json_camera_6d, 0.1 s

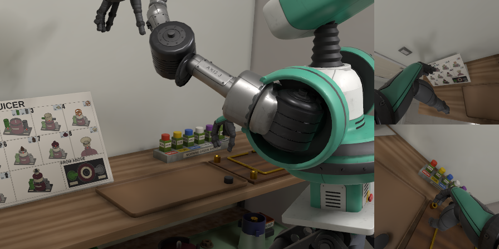R 123 72 1773, -5 96 28, -66 -24 71, 42, tips 15 18 124, 24 75 125, 6 75 125, -10 41 66, -21 39 59. L -169 -257 1398, -4 96 27, 87 16 -46, 96, tips 15 12 123, 21 -106 124, 4 -106 125, -13 -107 122, -28 -104 102. Base. Camera 637, 4 -96 -27
{"right": {"position": [0.123, 0.072, 1.773], "rotation": [-0.752, 0.151, -0.642, -0.658, -0.239, 0.714], "gripper": 0.042, "thumb": [0.015, 0.018, 0.124], "index": [0.024, 0.075, 0.125], "middle": [0.006, 0.075, 0.125], "ring": [-0.010, 0.041, 0.066], "little": [-0.021, 0.039, 0.059]}, "left": {"position": [-0.169, -0.257, 1.398], "rotation": [0.483, -0.223, 0.847, 0.875, 0.164, -0.456], "gripper": 0.096, "thumb": [0.015, 0.012, 0.123], "index": [0.021, -0.106, 0.124], "middle": [0.004, -0.106, 0.125], "ring": [-0.013, -0.107, 0.122], "little": [-0.028, -0.104, 0.102]}, "base": [0.000, 0.000, 0.000]}

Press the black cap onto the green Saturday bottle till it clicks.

{"right": {"position": [0.131, 0.103, 1.724], "rotation": [-0.748, 0.148, -0.647, -0.662, -0.226, 0.714], "gripper": 0.042, "thumb": [0.014, 0.018, 0.124], "index": [0.024, 0.075, 0.125], "middle": [0.007, 0.076, 0.125], "ring": [-0.010, 0.041, 0.065], "little": [-0.021, 0.039, 0.059]}, "left": {"position": [-0.170, -0.256, 1.398], "rotation": [0.483, -0.223, 0.847, 0.875, 0.164, -0.456], "gripper": 0.096, "thumb": [0.015, 0.012, 0.123], "index": [0.021, -0.106, 0.124], "middle": [0.004, -0.106, 0.125], "ring": [-0.013, -0.107, 0.122], "little": [-0.028, -0.104, 0.102]}, "base": [0.000, 0.000, 0.000]}
